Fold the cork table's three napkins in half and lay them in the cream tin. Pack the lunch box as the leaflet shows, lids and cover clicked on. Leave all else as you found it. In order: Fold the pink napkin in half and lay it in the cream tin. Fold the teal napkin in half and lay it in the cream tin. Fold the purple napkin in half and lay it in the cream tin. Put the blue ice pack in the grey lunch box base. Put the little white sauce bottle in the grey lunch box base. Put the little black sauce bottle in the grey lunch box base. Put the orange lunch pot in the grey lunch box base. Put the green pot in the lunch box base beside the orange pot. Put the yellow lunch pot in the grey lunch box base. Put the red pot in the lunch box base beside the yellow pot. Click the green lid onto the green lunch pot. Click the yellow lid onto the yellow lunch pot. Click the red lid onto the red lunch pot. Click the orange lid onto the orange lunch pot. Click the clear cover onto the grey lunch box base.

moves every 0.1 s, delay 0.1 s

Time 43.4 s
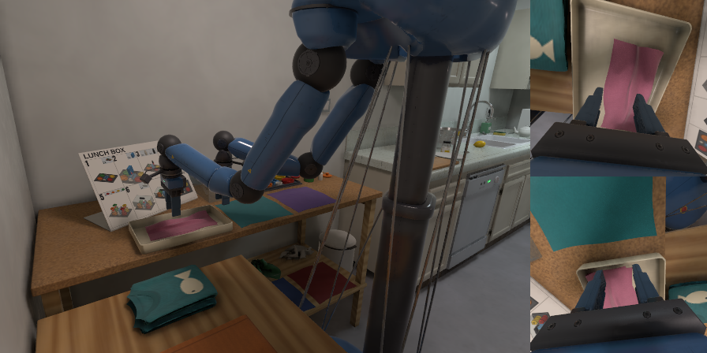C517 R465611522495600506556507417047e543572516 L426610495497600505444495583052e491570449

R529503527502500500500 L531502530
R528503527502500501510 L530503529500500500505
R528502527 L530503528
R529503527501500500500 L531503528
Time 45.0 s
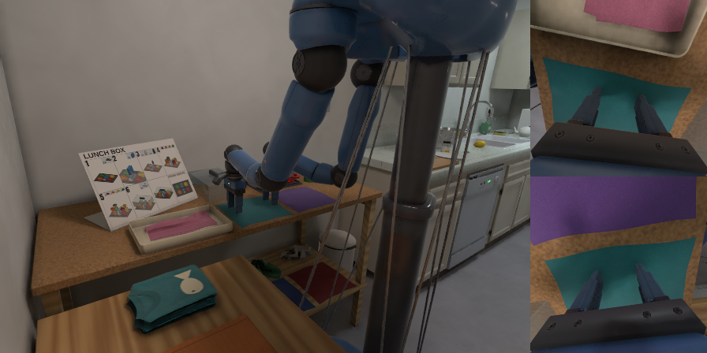C517 R509628563500600500556500417057e576582522 L473628539500600500444500583057e508568468

R500508500 L500509500
R500507500 L500507500
hold
hold
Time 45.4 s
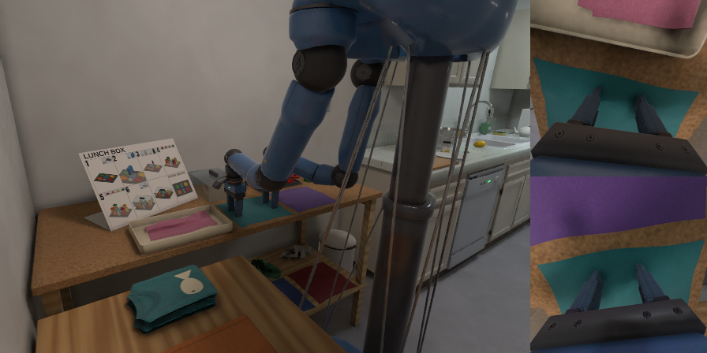C517 R510631563500600500556500417057e577582521 L473631539500600500444500583057e508568468

R500502500500500500503
R500502500500500500503
R500502500500500500503
hold
R500502499500500500497
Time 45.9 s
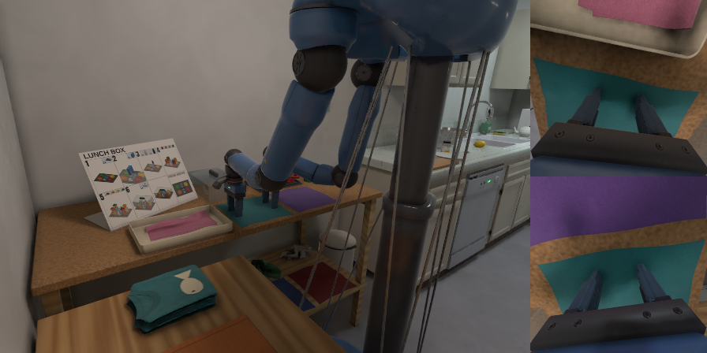C517 R509631563500600500556500417059e577582521 L473631539500600500444500583057e508568468

hold
hold
R500502499500500500490 L500502500500500500493
R500502500
hold
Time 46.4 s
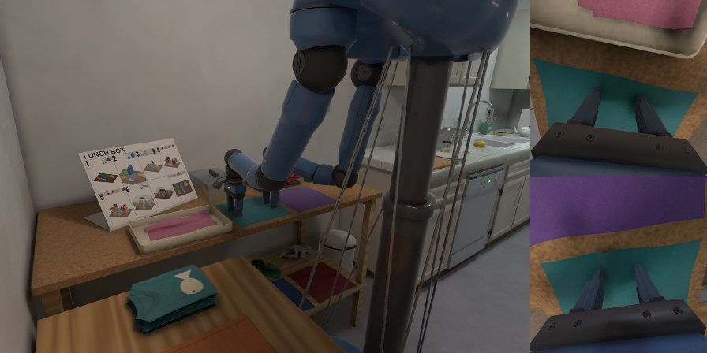C517 R510631563500600500556500417050e577582521 L473631539500600500444500583057e508568468

L500502500500500500504
hold
hold
R500502500500500500493 L500502500500500500492
